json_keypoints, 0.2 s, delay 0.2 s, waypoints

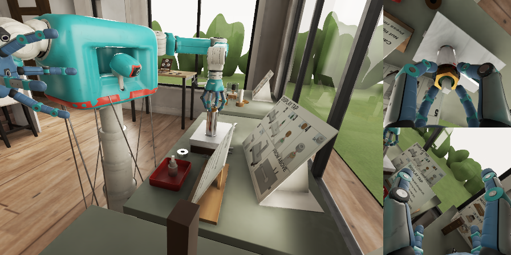R 355 -340 381, 70 71 -7, 71 -70 -4, 126, tips 0 -73 123, 72 0 123, 0 72 123, -72 0 123. L 399 234 204, 0 1 -100, -100 -9 0, 46, tips 0 29 123, 29 0 123, 0 -30 123, -29 0 123. Base. Camera 754 -510 439, -49 79 -38, 84 54 4
{"right": {"points": [271.1, -425.3, 389.5, 303.2, -288.6, 383.6, 407.0, -391.3, 378.5], "thumb": [0.0, -72.6, 123.2], "index": [72.4, 0.0, 123.3], "middle": [0.0, 72.4, 123.3], "ring": [-72.4, 0.0, 123.3]}, "left": {"points": [398.6, 232.0, 324.0, 366.1, 230.9, 203.9, 431.9, 236.6, 204.2], "thumb": [0.0, 29.4, 122.7], "index": [29.3, 0.0, 123.2], "middle": [0.0, -30.0, 123.0], "ring": [-29.2, 0.0, 122.9]}, "base": [0.0, 0.0, 0.000]}

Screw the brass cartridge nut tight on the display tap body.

{"right": {"points": [271.7, -425.9, 389.4, 303.8, -289.2, 383.6, 407.6, -391.9, 378.4]}, "left": {"points": [398.3, 231.4, 324.0, 380.4, 205.9, 203.4, 417.6, 261.6, 204.7], "thumb": [0.0, 29.5, 122.6], "index": [30.2, 0.0, 123.2], "middle": [0.0, -30.3, 123.0], "ring": [-29.4, 0.0, 122.9]}, "base": [-0.2, 0.0, 0.000]}
